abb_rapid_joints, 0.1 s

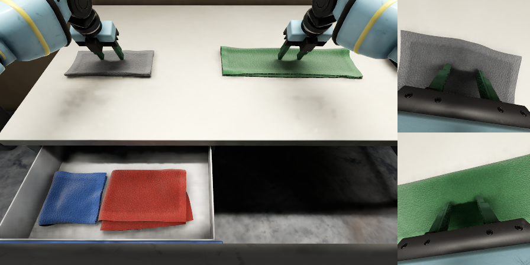R joints 121 25 -89 43 82 -68 19, 771 -302 834, 37 1 -93, -1 -100 -1, 53. L joints 120 25 -85 44 77 -70 21, 770 290 833, 37 1 -93, 0 -100 -1, 55. Torso joints 313. Base. Head 0 56. Camera 214 0 1202, 56 0 -83, 0 -100 0
T_ROB_R: MoveAbsJ [120.9,25.1,-88.8,42.5,82.1,-68.1,19.3], vmax, fine, tool0;
T_ROB_R: g_MoveTo 53.2;
T_ROB_L: MoveAbsJ [119.6,24.7,-85.2,44.4,77.4,-69.6,21.0], vmax, fine, tool0;
T_ROB_L: g_MoveTo 54.7;
Set_torso [313.4];
Set_base [0.0,0.0,0.0];
Set_head [0.1,55.9];

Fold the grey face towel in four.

T_ROB_R: MoveAbsJ [119.9,25.0,-88.7,42.3,81.6,-67.2,19.3], vmax, fine, tool0;
T_ROB_L: MoveAbsJ [118.6,24.7,-85.2,44.3,77.0,-68.8,21.0], vmax, fine, tool0;
Set_base [0.0,-0.1,0.0];
Set_head [0.1,56.0];
